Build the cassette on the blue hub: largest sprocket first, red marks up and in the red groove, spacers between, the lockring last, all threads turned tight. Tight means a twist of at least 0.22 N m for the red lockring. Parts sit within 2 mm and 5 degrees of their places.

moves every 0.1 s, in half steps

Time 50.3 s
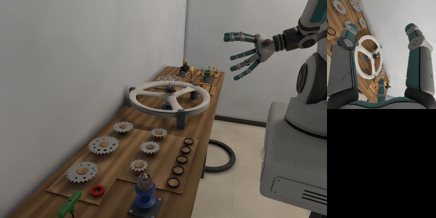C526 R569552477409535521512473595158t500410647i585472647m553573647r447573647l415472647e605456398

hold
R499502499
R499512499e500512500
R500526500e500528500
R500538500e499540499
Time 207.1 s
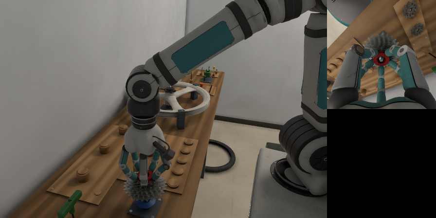C526 R493607373500600500402500518040t500472646i527491646m516523646r483522646l473491646e581493373

R501498501500394500500
R501498501500394500500
R501498501501394501500
R503498500501394501500i498500500
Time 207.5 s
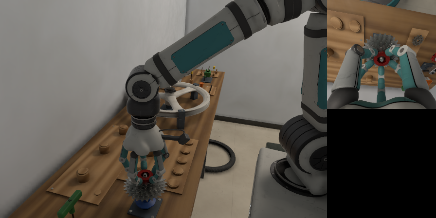C526 R493607373500600500417500444040t500472645i527491646m516523646r483522646l473491646e581493373

R503498500500394500500i498499499
R503500503500394500500
R501500501500396500500i499500499
R501498501500396500500
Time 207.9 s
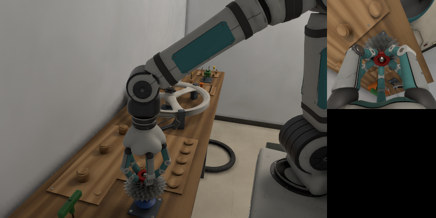C526 R493607373500600500480500402040t500472645i526490645m516523646r483522646l473491646e582493373

R501498501500394500500
R501498501500394500500m500499499
R501500501500394500500r501500499
R501500501500394500500
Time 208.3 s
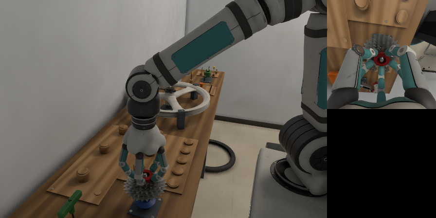C526 R493607373500600500554500416040t500472645i526491645m516523645r483522646l473491646e581493373

R501498501500394500500
R501498501500394500500
R501498501499404501500
R501498501499442501500i500500501r501499500
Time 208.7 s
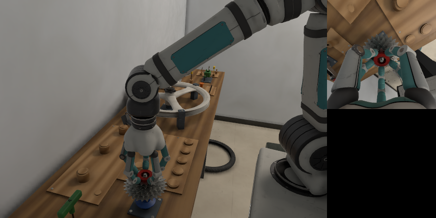C526 R493607373500600500597500475040t500472645i526491645m516523645r483523645l473491646e581493373

hold
Rr501499500
R501500501500500500500
Rt500499501i500501500m502502501r499502501l500501500
Rt500502501i498502500r498503501l503502500
R503500500500502500500
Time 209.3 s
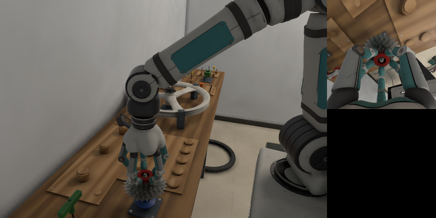C526 R493607373500600500599500484042t500472646i526491646m517524646r483524646l473491646e581493373

R504500502500504500500t500500499m499498500r501498500l502501500
R504502502500508500500t500504497i491503496m494492496r506491496l508502496
R504502502500520500500t500510495i484505492m490485493r511485493l516505492
R504502502500540500500t500512495i481506490m489484491r512484491l519506490
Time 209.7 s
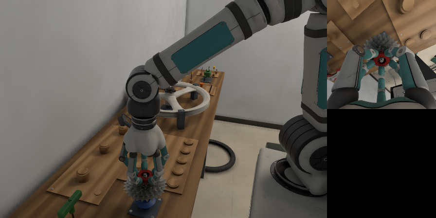C526 R493607373500600500597500477037t500475645i524491646m516522645r484521645l475492646e581493373

R501500501500570500500i482507490m489486492r510486492
R501500501500594500500
R501502501500606500500i483508490l518504490
R501502501500610500500r509486492
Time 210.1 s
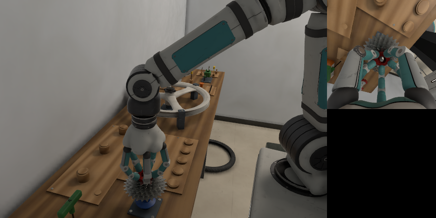C526 R493606373500600500566500425029t500480643i522492644m513520644r486519644l478494644e582493373

R501508501500610500500t500504498i487506493m493489494r507490494l513503493
R501508501500610500500i486506492m493488493r508489493l514504492
R501508501499610499500t500505497i485506492m492488493l515504492
R501508501499610499500
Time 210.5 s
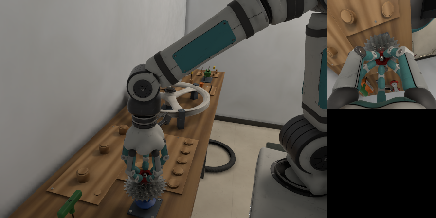C526 R493606373500600500493500400029t500480643i522491644m513519644r486518644l478493644e582493373

R501508501500610500500
R501508501500610500500
R501508501499608501500
R501508501499608501500
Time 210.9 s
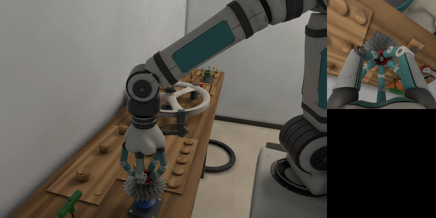C526 R493606373500600500424500435028t500480643i522491644m513519644r486518644l478493644e582493373

R501508501500610500500
R501508501499610499500
R501508501499610501500
R501508501499610501500
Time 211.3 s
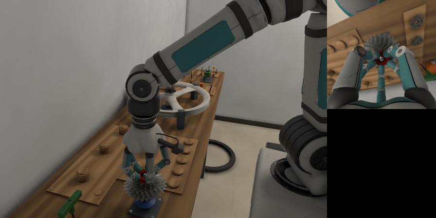C526 R493606373500600500400500508028t500479643i522491644m513519644r486518644l478493644e582493373

R501508501500610500500
R501508501500610500500
R501508501500610500500
R501506501499610501500
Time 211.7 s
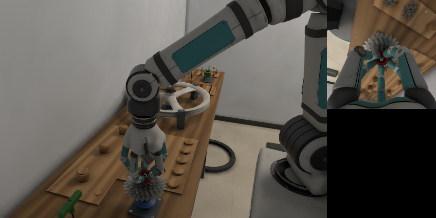C526 R493606373500600500436500577028t500479643i521491644m513519644r486518644l478493644e581493373

R501506501499610501500
R501506501500610500500
R501506501500610500500
R501506501500610500500
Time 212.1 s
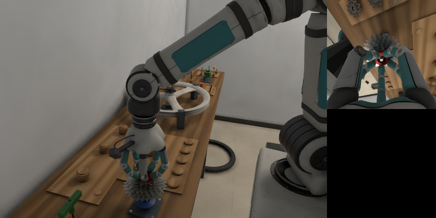C526 R493606373500600500510500600028t500479643i521491644m513519644r487518644l478493644e582493373

R501506501500608500500
R501506501500606500500
R501506501500602500500
R500506503500590500500
